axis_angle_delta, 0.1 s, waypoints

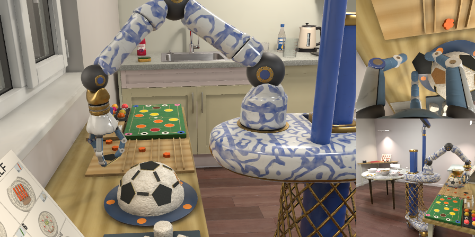R 547 44 93, -4 -9 -100, -81 59 -2, 46, tips 0 -29 146, 29 14 146, -29 15 146. Base. Camera 352 1041 536, -2 -95 -31, -100 3 -2

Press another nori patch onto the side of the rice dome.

position: -1.7 3.5 -0.3; rotation: 0.69 0.65 0.31 19.5; gripper: 3.2; thumb: 0.0 0.0 0.0; index: -0.5 -0.1 -0.1; middle: 0.6 -0.1 -0.1
base: 0.1 0.1 0.0
